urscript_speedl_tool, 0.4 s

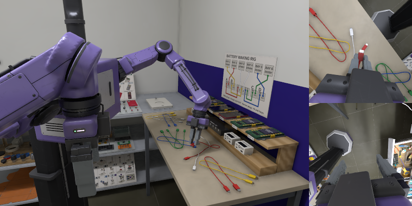R -129 241 332, 0 100 0, 21 0 -98, 94. L 187 474 871, -20 94 -29, -81 1 59, 16. Base. Camera 556, 0 30 95, 100 1 0

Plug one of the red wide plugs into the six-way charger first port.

speedl(in_tool([0.000, 0.000, 0.000, 0.00, 0.00, 0.00]), a=5) # right
rq_move(0) # right
speedl(in_tool([-0.118, 0.044, -0.079, 0.46, 0.06, -1.13]), a=5) # left
rq_move(255) # left
set_base([0.000, 0.000, 0.000])
